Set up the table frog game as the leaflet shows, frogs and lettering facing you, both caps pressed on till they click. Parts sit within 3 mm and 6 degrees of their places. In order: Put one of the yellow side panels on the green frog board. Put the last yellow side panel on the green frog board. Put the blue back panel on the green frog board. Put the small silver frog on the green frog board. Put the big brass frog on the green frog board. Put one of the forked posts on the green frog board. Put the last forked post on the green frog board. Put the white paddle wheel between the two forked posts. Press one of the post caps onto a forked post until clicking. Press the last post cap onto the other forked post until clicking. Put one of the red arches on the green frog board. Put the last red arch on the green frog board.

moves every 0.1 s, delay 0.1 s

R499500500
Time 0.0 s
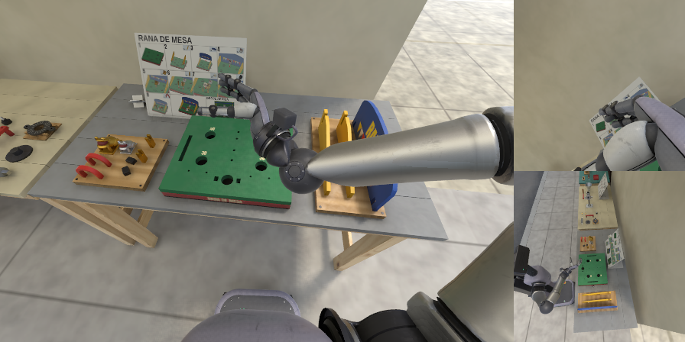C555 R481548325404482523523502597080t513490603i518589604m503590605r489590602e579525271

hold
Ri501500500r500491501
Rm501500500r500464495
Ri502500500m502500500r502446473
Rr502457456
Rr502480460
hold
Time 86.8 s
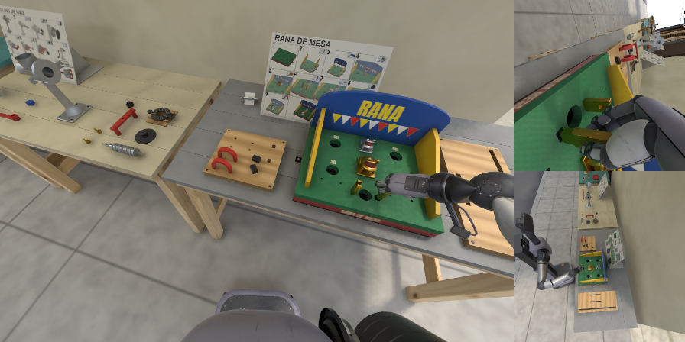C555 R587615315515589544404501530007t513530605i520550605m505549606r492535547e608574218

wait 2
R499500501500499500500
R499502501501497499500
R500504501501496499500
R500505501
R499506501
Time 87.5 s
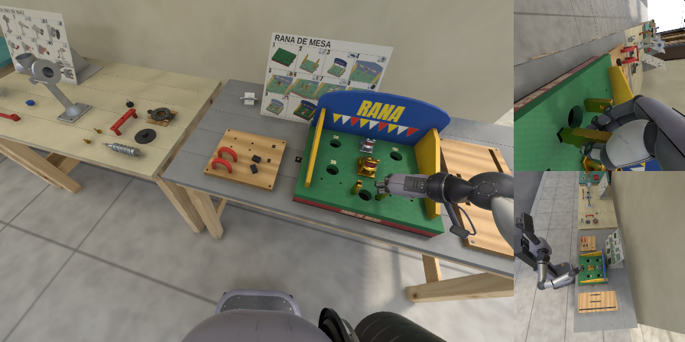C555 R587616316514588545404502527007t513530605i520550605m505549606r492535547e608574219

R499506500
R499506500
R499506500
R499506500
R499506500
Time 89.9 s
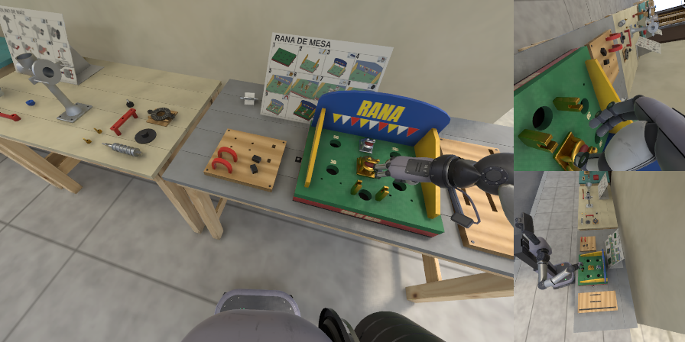C555 R583601321523588541411502545031t512517605i520561605m505561605r492534555e609571225

R480477540500522501500
R481478537500518500500
R484481530501512500500
R489487519501507500500
R494492510
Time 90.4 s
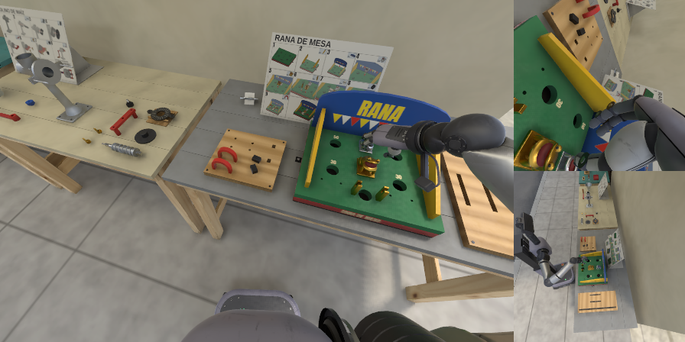C555 R576592335531589534424502566031t512517605i520561605m505561605r492533555e609565240

hold
hold
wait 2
Ri499501501m500499500
Rt500494501i498508502m500493497
Rt500484501i497518501m499482483
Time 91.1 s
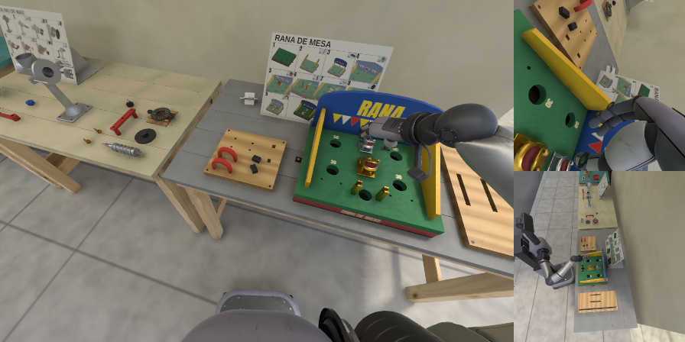C555 R575591336532589534426501567033t512516605i520564607m505559604r492533555e609565241

Rt500476499i495522498m500477467
Rt500478497i495519496m501484463
Ri495511497m501494476
Rm500498492
Rm500500497
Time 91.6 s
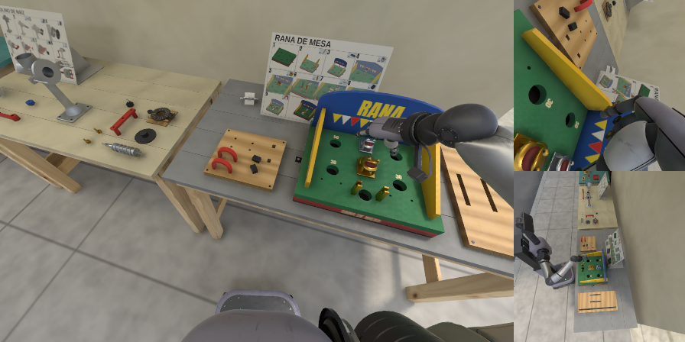C555 R575591336532589534426501567060t512490603i513589604m505537565r492533555e609565241

hold
hold
B505503502
B515508506
B526514510
B536519514
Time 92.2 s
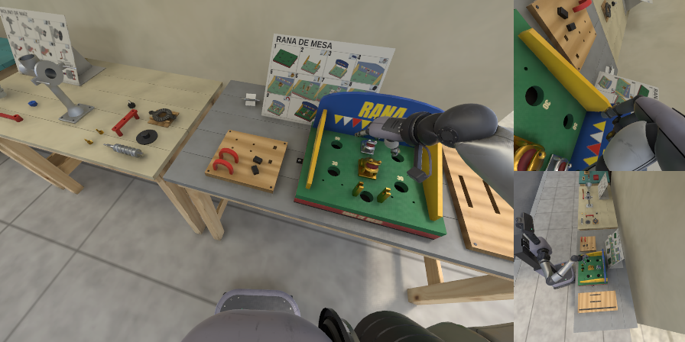C555 R575591337532588534426501567061t512489603i512589604m505537563r492533555e607565245

B544524517
B550527519
B554530521
B556531522
B555530521
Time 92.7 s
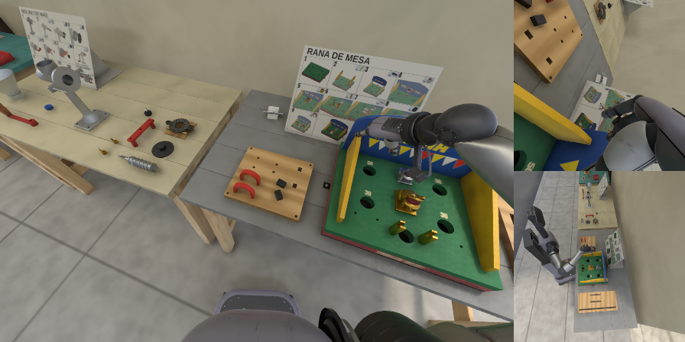C555 R575591336532589534426501567061t512489603i512589604m505537563r492533555e607565246

B552528520
B546525518
B538521515
B529515511
B518510507
